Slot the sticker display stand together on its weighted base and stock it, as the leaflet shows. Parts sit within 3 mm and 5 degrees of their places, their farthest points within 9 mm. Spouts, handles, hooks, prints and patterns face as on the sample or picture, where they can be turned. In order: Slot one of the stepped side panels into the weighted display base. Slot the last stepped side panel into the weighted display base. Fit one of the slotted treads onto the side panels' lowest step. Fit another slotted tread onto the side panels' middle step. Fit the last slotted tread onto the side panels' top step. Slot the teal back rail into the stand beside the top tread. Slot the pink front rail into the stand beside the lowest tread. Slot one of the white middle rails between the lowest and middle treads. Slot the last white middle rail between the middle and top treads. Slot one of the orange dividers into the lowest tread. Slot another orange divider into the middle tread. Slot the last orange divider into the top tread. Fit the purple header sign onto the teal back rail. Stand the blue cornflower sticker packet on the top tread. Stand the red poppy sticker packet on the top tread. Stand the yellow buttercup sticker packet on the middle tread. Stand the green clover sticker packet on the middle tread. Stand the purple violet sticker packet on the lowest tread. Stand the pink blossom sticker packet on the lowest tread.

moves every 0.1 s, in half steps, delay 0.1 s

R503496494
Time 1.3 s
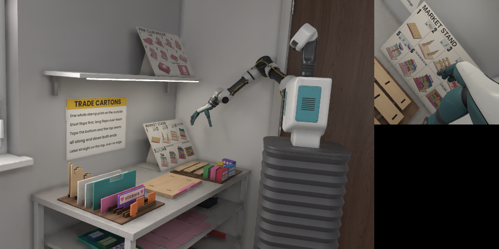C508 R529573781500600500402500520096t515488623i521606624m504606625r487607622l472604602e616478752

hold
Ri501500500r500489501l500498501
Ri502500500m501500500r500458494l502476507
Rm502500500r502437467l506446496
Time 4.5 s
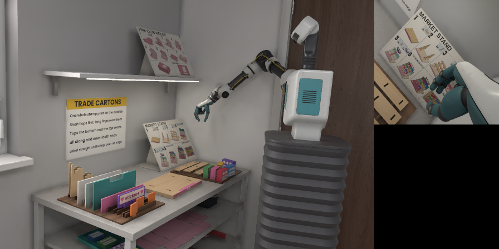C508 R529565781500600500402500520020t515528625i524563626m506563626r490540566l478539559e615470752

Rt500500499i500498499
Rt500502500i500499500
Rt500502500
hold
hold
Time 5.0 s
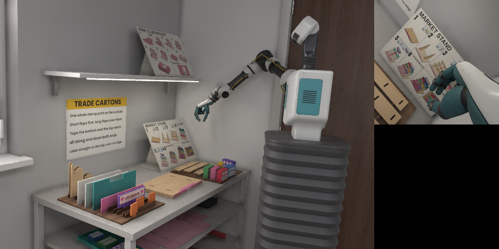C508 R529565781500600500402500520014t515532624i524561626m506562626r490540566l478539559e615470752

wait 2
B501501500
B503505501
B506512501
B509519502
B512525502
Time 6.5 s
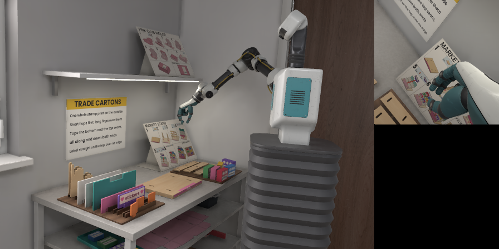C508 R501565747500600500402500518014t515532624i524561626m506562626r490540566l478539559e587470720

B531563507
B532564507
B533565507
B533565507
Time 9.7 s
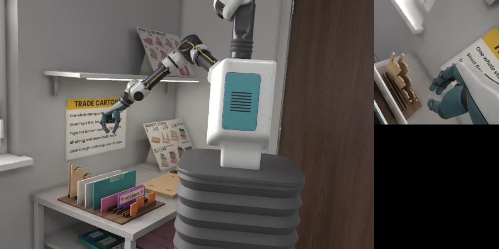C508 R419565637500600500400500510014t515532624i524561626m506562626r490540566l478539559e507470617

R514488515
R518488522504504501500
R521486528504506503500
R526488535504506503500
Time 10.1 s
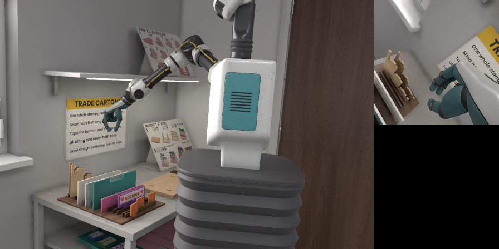C508 R420564640500600501401500511014t515532624i524561626m506562626r490540566l478539559e510471619

R529488540504506501500
R533488543504508501500
R535492543504508501500
R539496546502508500500
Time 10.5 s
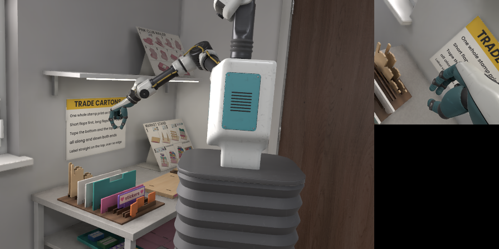C508 R426562650499600504401498516014t515532624i524561626m506562626r490540566l478539559e520476624

R541500546502510500500
R543506544502510500500
R544512540502510498500
R542518536500510498500
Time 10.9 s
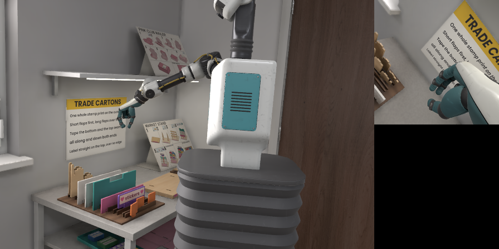C508 R434562660499600505403498523014t515532624i524561626m506562626r490540566l478539559e531486629

R541526532500512498500
R538532525499512496500
R533538518498510498500e524588502
R521540510498510500500e523600494
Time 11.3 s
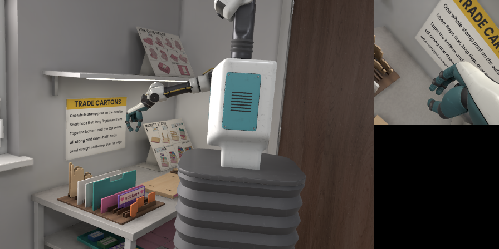C508 R442568668501600504405499530014t515532624i524561626m506562626r490540566l478539559e539501631

R508542499497512504500e512604490
R501542494497512504500
R494540491498512502500
R486544485500512500500
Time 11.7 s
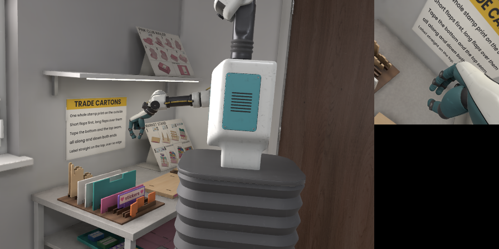C508 R444577670500600502407499538014t515532624i524561626m506562626r490540566l478539559e542521630

R478544478500510500500
R471542470500510500500
R464540461498510500500
R459534454498508498500
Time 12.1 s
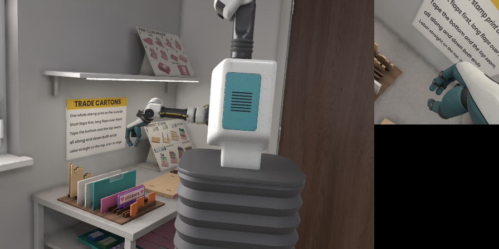C508 R440587666500600501411499545014t515532624i524561626m506562626r490540566l478539559e536541622

R454528449498508498500
R449522444498506498500
R448516440498506498500
R449508436498506498500
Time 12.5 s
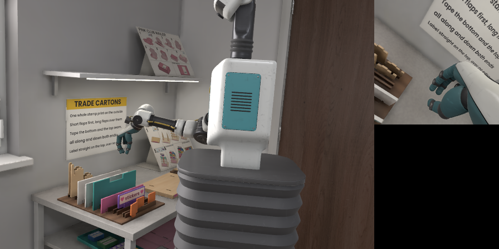C508 R431594656501600499413501550014t515532624i524561626m506562626r490540566l478539559e524556611

R449502434498504498500
R451496434498502498500
R453492435498502498500
R454488437498502498500
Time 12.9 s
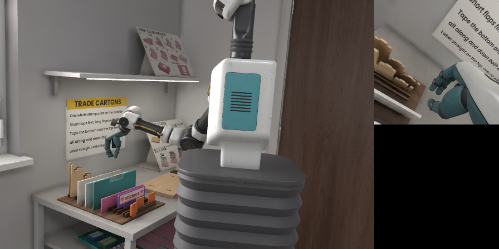C508 R421595644503600498415503553014t515532624i524561626m506562626r490540566l478539559e511563599

R460484440498502498500
R465482445498502498500
R470484452
R475484459500500498500
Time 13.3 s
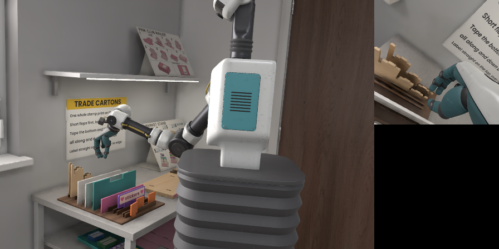C508 R411593630505600497416506554014t515532624i524561626m506562626r490540566l478539559e501565589

R480484464500500498500
R485486471
R489488480
R496492487
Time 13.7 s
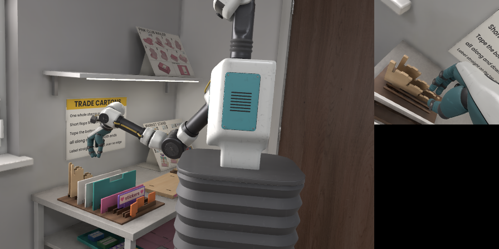C508 R406591623506600496416507554014t515532624i524561626m506562626r490540566l478539559e495565583

hold
hold
hold
hold
hold
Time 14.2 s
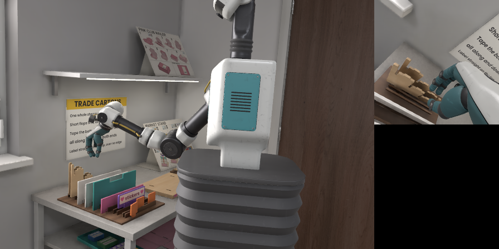C508 R405590622506600496416507554014t515532624i524561626m506562626r490540566l478539559e494565582

R503492496
R503492494
hold
hold
hold
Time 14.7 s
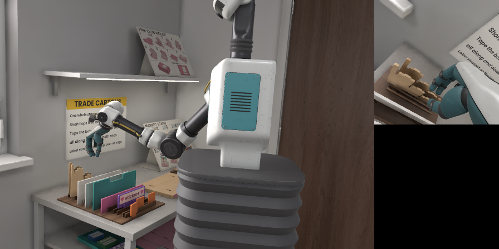C508 R406590621506600496416507554014t515532624i524561626m506562626r490540566l478539559e494565582

B499498502
B496493511
B492484525
B488475537
B486469545
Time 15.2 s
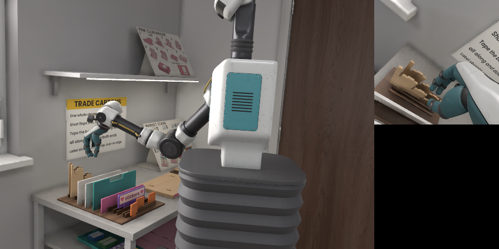C508 R403589619506600497414507551014t515532624i524561626m506562626r490540566l478539559e494565584

B485467548
B487470543
B489477535
B493486522
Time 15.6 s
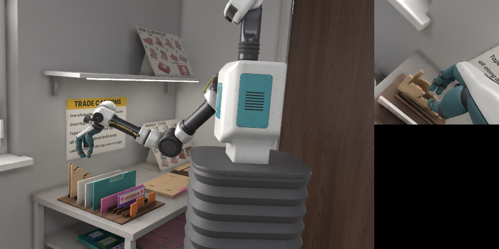C508 R397590615506600497408507539014t515532624i524561626m506562626r490540566l478539559e490565590

R498494487
hold
hold
hold
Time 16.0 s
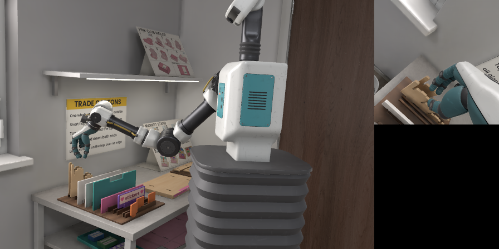C508 R394589611507600498407507536014t515532624i524561626m506562626r490540566l478539559e489565590

hold
hold
hold
hold
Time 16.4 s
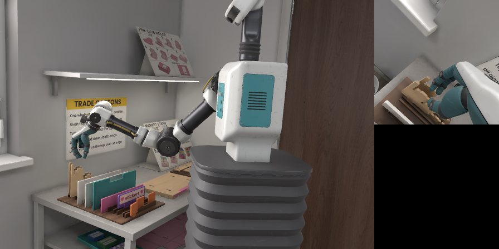C508 R394590612507600498407507536014t515532624i524561626m506562626r490540566l478539559e489565591

hold
R501486504500502500500
R501482516500506500500
R498496542500514500500
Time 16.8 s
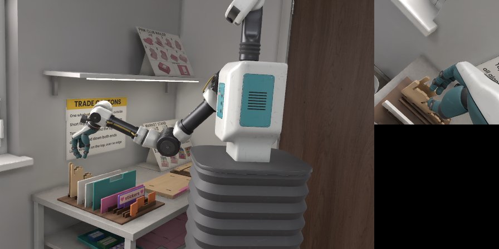C508 R394589612507600498407507536014t515532624i524561626m506562626r490540566l478539559e489565591

R497518564500522500500
R497536571502524500500
R497548560502522502500
R500554536500514502500
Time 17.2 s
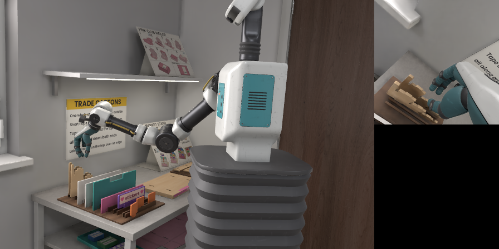C508 R393592623507600497413507548014t515532624i524561626m506562626r490540566l478539559e487562595

R500554520502508500500
R501544506
R502532498
R503516496
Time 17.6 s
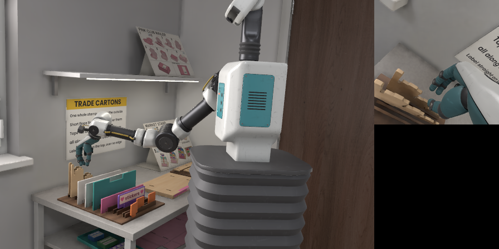C508 R392604629506600497416507554014t515532624i524561626m506562626r490540566l478539559e487562595

hold
hold
hold
R504508499
R504520499498500502500
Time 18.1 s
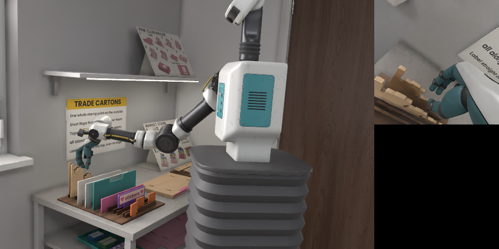C508 R392606629506600497416507554014t515532624i524561626m506562626r490540566l478539559e487562595

R502526498
R502524498
R502520498
R502516498
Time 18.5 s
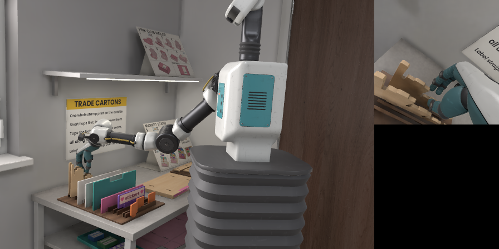C508 R392612629505600496416507554014t515532624i524561626m506562626r490540566l478539559e488563594

R500510500500500498500
R500508500499500496500
R496506501495500493500
R493506503493500493500
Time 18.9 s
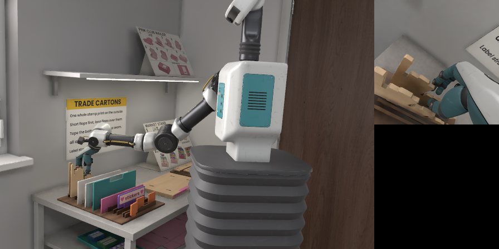C508 R392615629507600495416508554014t515532624i524561626m506562626r490540566l478539559e486562593

R493508503496500491500
R497508504496500491500
R500504500
R502500498i500493500m500494500
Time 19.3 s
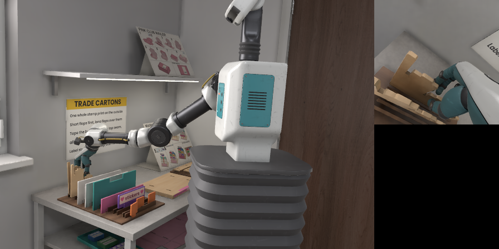C508 R391618630514599491417516554014t515532624i524561626m506562626r490540566l478539559e479555592

R507498495500500500500t500501500
R509496496i500492499m500494500
R507496495i500494499m500494500
R505496497t500501499i500498499m500499499
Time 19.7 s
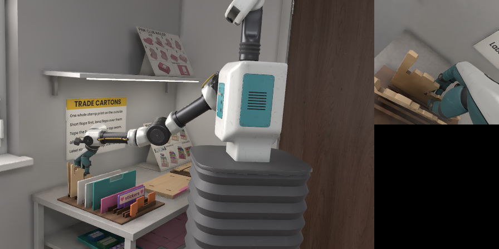C508 R391618630514599491417517554009t515532625i524555626m506557626r490540566l478539559e479555592

Rt500508498i499497499m500497498r500500499
Rt501514496i498494498m500496497r500500497l501501498
Rt502517495i497491497m500493497l501501497
Ri497490496r500500497
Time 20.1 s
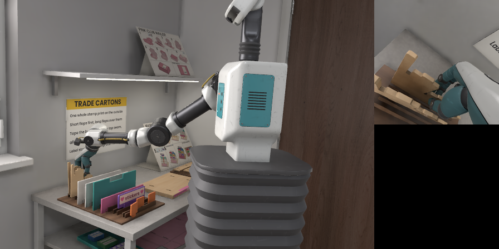C508 R392619630514599491417517554002t515535624i524552626m506553624r490540565l479539559e479555592

Ri498490496m499493497r500500497l501500498
R502494498r500500497l500500498
R502484498t501516495r500500497l500500498
R504472499r500500497l500500498
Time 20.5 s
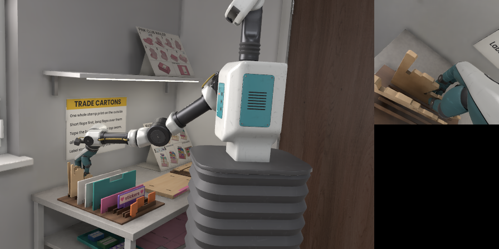C508 R391619630514599491417517554001t515535624i524551625m506552624r490540561l479540555e479555592

R504454499
R504438499r500501498l500501498
R502424498
R503418496
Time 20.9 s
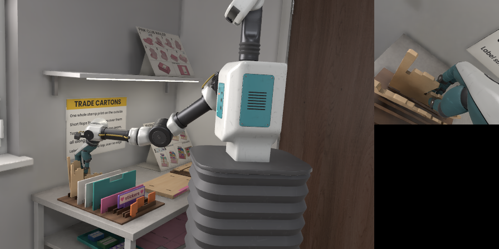C508 R391612630514599491417517554001t515535624i524551625m506552625r490540559l479540553e481556594

R503412496r499501499l500501499
R502416498
R502428498
R503450496r500501499
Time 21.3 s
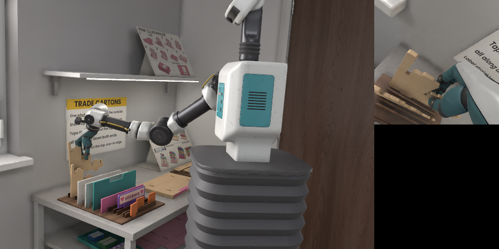C508 R392594630514599491417517554001t515535624i524551625m506552625r490541557l478541552e481555596

R502470498
R502486498
hold
hold
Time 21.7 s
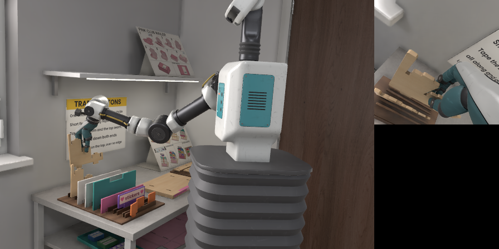C508 R392588630514599491417517554001t515535624i524551625m506552625r490542556l478542551e480553597

R507480495501500504500
R515464497504504509500
R534456504510514512500
R550460513510524512500
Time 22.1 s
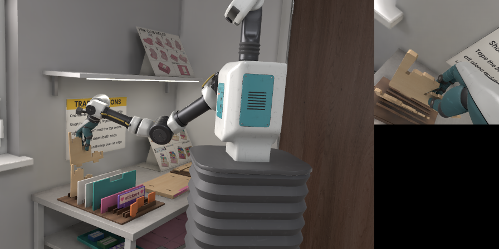C508 R392586629512599491417515554001t515535624i524551625m506552625r490542556l478542551e482555598

R559476521506532509500
R560492527503536505500
R560506529504538503500
R559508531504538503500
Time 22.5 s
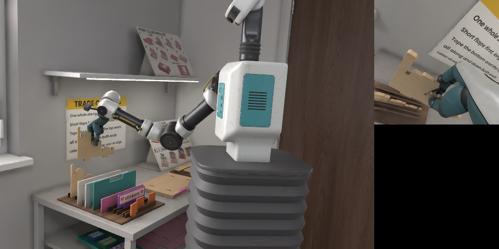C508 R403580634503600496430505572001t515535624i524551625m506552625r490542556l478542551e492561604

R560512529504538503500t503515495m500493496r500501499l500500499
R560512527506538501500
R562518525508538501500
R562520525508538501500
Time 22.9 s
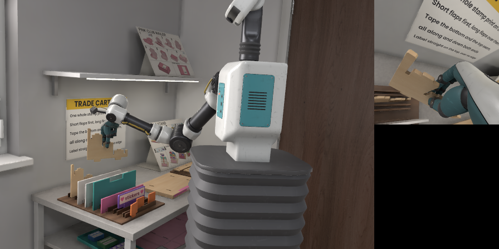C508 R415583641500600499453501588001t515535624i524551625m507552625r490543556l478542551e502564609

R561524525509536504500
R559526525509536504500
R559538523510534502500
R553550520510532502500
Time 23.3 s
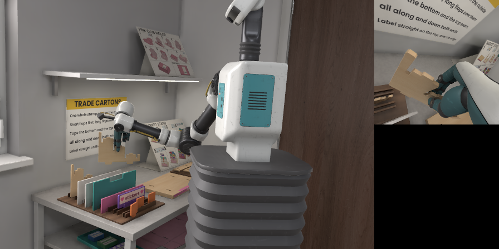C508 R428589647498600505478495597001t516535624i524551625m507552625r490543555l478542550e511567613

R538560513506522501500
R523562506504514501500
R510554502
R504542499
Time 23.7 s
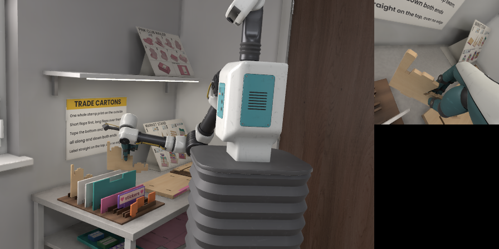C508 R436601651498599510495490599001t516535624i524551625m507552625r490543555l478542550e518570612

R500520498
hold
hold
hold
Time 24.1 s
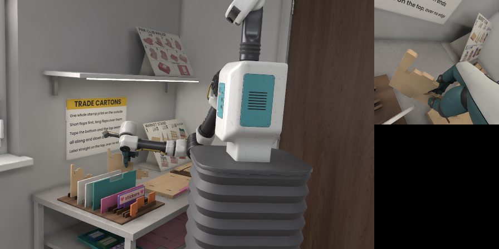C508 R436607651498599511496489599001t516535624i524551625m507552625r490543555l478542550e518572609

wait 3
R498496498
hold
R500496498
hold
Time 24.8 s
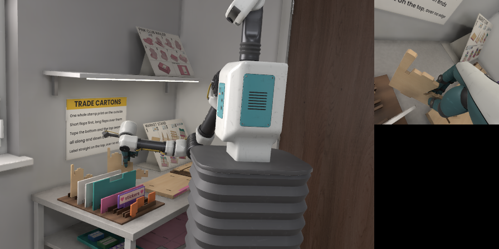C508 R436607651498599511496489599001t516535624i524551625m507552625r490543555l478542550e518572609

B500500499
B498496490
Rm498492496 B495490473
B491484455
B488479443
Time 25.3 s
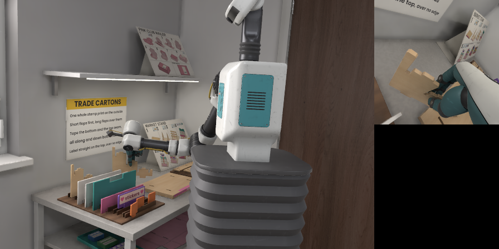C508 R443607658499599511501489599001t515535624i524551625m506552625r490543555l478542550e522572612

B487477437
B488479440
B490482449
B493488465
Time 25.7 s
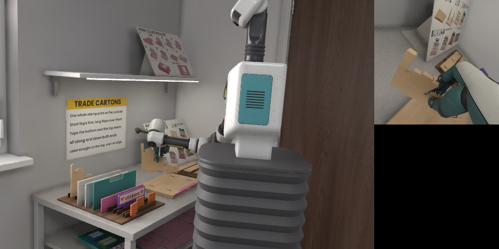C508 R475607686501599510519490598001t515535624i524551625m505551625r490543555l478542550e543572625

B497494483
hold
hold
hold
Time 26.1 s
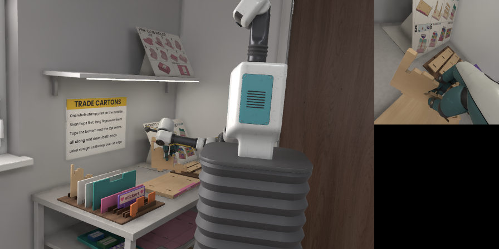C508 R483607690501599511523489597001t515535624i524551625m505551625r490543555l478542550e551572628

hold
hold
hold
hold
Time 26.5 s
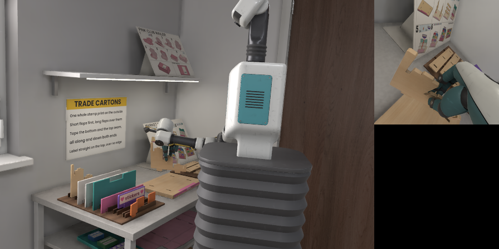C508 R483607691501599511523489597001t515535624i524551625m505551625r490543555l478542550e550572628

hold
hold
hold
R508486499502506500500
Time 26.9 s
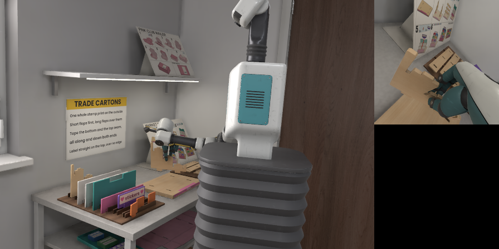C508 R483607690501599511523489597001t515535624i524551625m505551625r490543555l478542550e550572628

R520478500504512499500
R540486501507522497500
R556502504509532497500
R562518505511536496500
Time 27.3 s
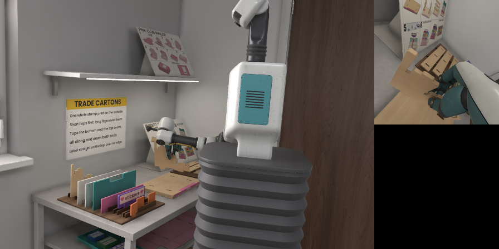C508 R488605691504599514534486593001t515535624i524551625m505551625r490543555l478542550e552572629

R556526504511534496500
R536534500507522497500
R516534499502510498500
R504520499t501515495m500493496
